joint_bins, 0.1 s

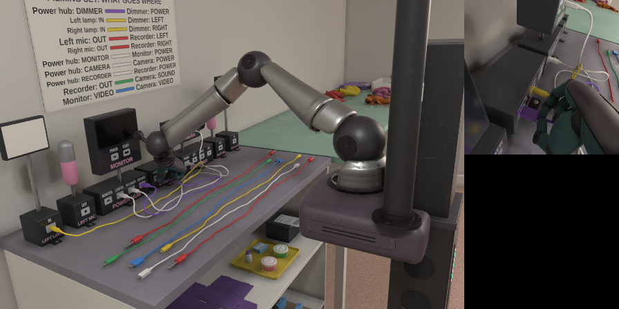R joints 13 64 36 73 89 -67 -26, 718 -38 31, 43 -1 -90, 2 -100 2, 0, tips 17 38 105, 19 53 107, 7 45 63, -10 43 56, -22 42 51. Torso joints 622. Base. Camera -187 905 519, 53 -80 -30, -84 -54 -5

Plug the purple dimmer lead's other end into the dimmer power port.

128 128 128 129 128 128 128 2 127 122 131 127 135 131 128 127 131 128 128 130 128 127 130 128 128 128 128
